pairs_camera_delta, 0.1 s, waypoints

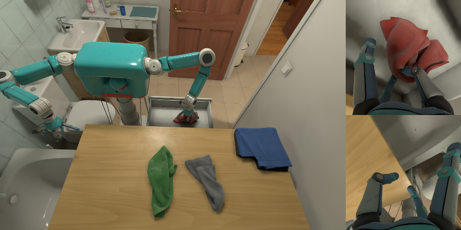R -642 108 962, -1 70 71, -23 -70 68, 31, tips 0 -22 123, 96 0 109, 0 22 123, -96 0 108. L 113 19 1308, -4 58 82, 3 -82 58, 3, tips 0 -2 121, 75 0 122, 0 -18 122, -85 0 118. Base. Camera 1881, 4 -57 -82

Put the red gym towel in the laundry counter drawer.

R: position x=+0 y=+1 z=+0 grip=-1 thumb thumb_x=+0 thumb_y=+0 thumb_z=+0 index index_x=-1 index_y=+0 index_z=+1 middle middle_x=+0 middle_y=+1 middle_z=+0 ring ring_x=+0 ring_y=+0 ring_z=+0 | L: position x=-1 y=+17 z=+1 rotation rx=-0.6 ry=-0.2 rz=+0.1 grip=-3 thumb thumb_x=+0 thumb_y=-22 thumb_z=-19 index index_x=+1 index_y=+0 index_z=+0 middle middle_x=+0 middle_y=+36 middle_z=-27 ring ring_x=+0 ring_y=+0 ring_z=+0 | base forward=+0 left=+0 turn_left=+0.0
